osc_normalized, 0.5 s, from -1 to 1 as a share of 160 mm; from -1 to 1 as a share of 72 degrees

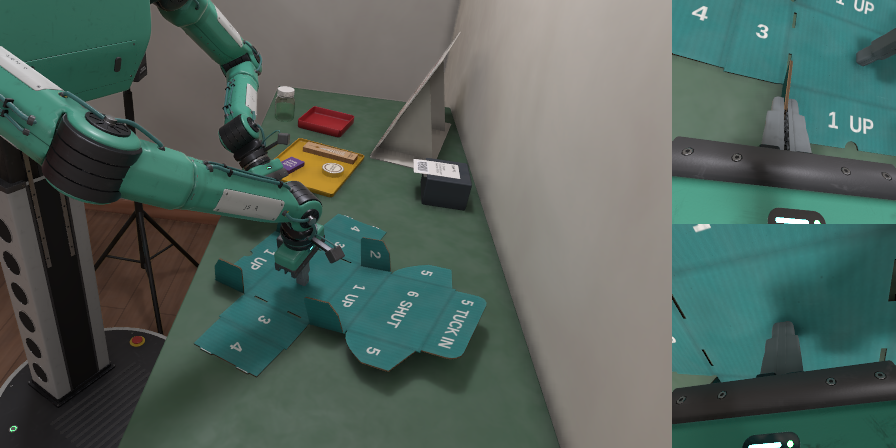R 561 144 15, -2 25 -97, 5 -97 -25, 0. L 421 270 58, 73 -5 -68, 7 -99 14, 2. Base. Camera 1031 -611 731, -40 74 -54, 84 53 11

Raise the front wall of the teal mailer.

[0.000, 0.000, 0.000, 0.000, 0.000, 0.000, 1.00, 0.151, 0.005, 0.084, 0.002, 0.287, -0.006, 1.00, 0.001, 0.000, -0.001]
